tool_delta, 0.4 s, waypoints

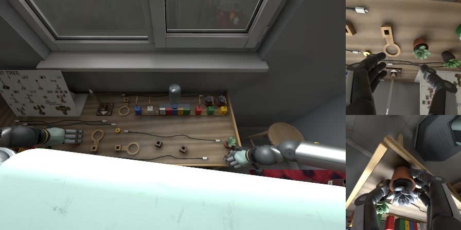R 321 752 154, -17 97 17, -70 0 -71, 46, tips 0 -35 145, 23 20 146, 0 30 146, -23 21 146. L -516 649 233, 1 94 34, -100 1 1, 77, tips 0 48 145, 23 -46 147, 0 -46 146, -23 -45 147. Base. Camera 1553, 0 87 48, 100 0 0

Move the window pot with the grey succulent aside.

R500500500500500500502t500499500i500501500m500501500r500501500 L501500500t500500500i500500500m500499500r500500500 B500500500
